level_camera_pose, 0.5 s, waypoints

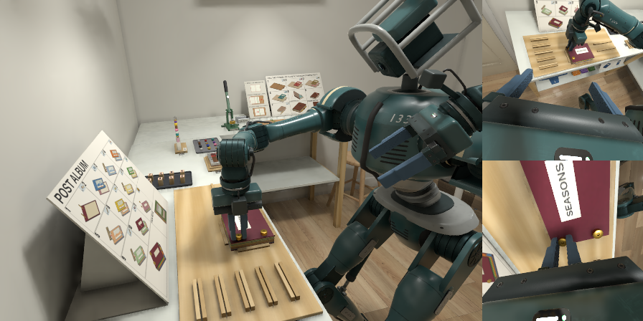R -25 423 599, 0 100 0, 98 0 20, 15. L 239 204 478, -72 66 23, 27 -4 96, 110. Base. Camera 1269, -2 36 93, 100 4 0
R494606400500600500598500520015 L560551370428566523527496596110 B500500500

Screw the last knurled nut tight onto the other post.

R494606400500600500583500556025
